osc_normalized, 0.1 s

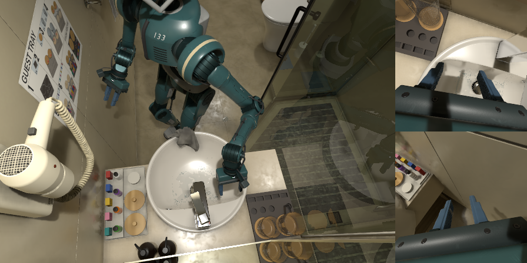R 369 -41 982, 66 14 -74, 20 -98 0, 35. L 213 605 952, 22 40 -89, 88 -48 0, 71. Base. Camera 458 641 1912, -29 -30 -91, -76 64 3

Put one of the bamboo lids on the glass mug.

[0.000, 0.000, 0.000, 0.000, 0.000, 0.000, 0.36, 0.048, -0.173, -0.001, 0.001, 0.013, -0.161, -0.12, 0.000, 0.000, 0.000]
